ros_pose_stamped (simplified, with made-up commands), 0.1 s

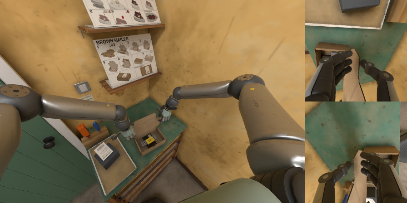R 636 -236 1017, 27 21 -94, -94 -15 -31, 22, tips 0 -20 145, 23 19 147, 0 19 147, -23 18 147. L 563 28 1017, 32 -3 -95, 87 40 28, 20, tips 0 19 145, 23 -18 146, 0 -18 146, -23 -18 146. Base. Head -16 41. Camera 139 -24 1657, 72 -21 -66, -28 -96 0
right_pose: {position: {x: 0.6357, y: -0.2364, z: 1.0166}, orientation: {x: -0.757, y: 0.630, z: -0.038, w: 0.170}}
right_gripper: {position: 0.0218}
right_thumb: {thumb_x: 0.0000, thumb_y: -0.0204, thumb_z: 0.1448}
right_index: {index_x: 0.0230, index_y: 0.0191, index_z: 0.1465}
right_middle: {middle_x: 0.0000, middle_y: 0.0191, middle_z: 0.1466}
right_ring: {ring_x: -0.0230, ring_y: 0.0183, ring_z: 0.1466}
left_pose: {position: {x: 0.5626, y: 0.0282, z: 1.0175}, orientation: {x: 0.542, y: 0.824, z: 0.076, w: 0.144}}
left_gripper: {position: 0.0196}
left_thumb: {thumb_x: 0.0000, thumb_y: 0.0194, thumb_z: 0.1445}
left_index: {index_x: 0.0230, index_y: -0.0178, index_z: 0.1465}
left_middle: {middle_x: 0.0000, middle_y: -0.0179, middle_z: 0.1464}
left_ring: {ring_x: -0.0230, ring_y: -0.0176, ring_z: 0.1464}
base: {forward: 0.0000, left: 0.0000, turn_left: 0.000}
head: {pan: -0.279, tilt: 0.714}

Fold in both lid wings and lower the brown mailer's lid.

right_pose: {position: {x: 0.6383, y: -0.2336, z: 1.0032}, orientation: {x: -0.757, y: 0.630, z: -0.039, w: 0.171}}
right_gripper: {position: 0.0140}
right_thumb: {thumb_x: 0.0000, thumb_y: -0.0154, thumb_z: 0.1448}
right_index: {index_x: 0.0230, index_y: 0.0141, index_z: 0.1465}
right_middle: {middle_x: 0.0000, middle_y: 0.0141, middle_z: 0.1466}
right_ring: {ring_x: -0.0230, ring_y: 0.0133, ring_z: 0.1465}
left_pose: {position: {x: 0.5659, y: 0.0265, z: 1.0045}, orientation: {x: 0.542, y: 0.824, z: 0.076, w: 0.145}}
left_gripper: {position: 0.0150}
left_thumb: {thumb_x: 0.0000, thumb_y: 0.0164, thumb_z: 0.1445}
left_index: {index_x: 0.0230, index_y: -0.0138, index_z: 0.1465}
left_middle: {middle_x: 0.0000, middle_y: -0.0139, middle_z: 0.1464}
left_ring: {ring_x: -0.0230, ring_y: -0.0136, ring_z: 0.1464}
base: {forward: -0.0001, left: 0.0000, turn_left: 0.000}
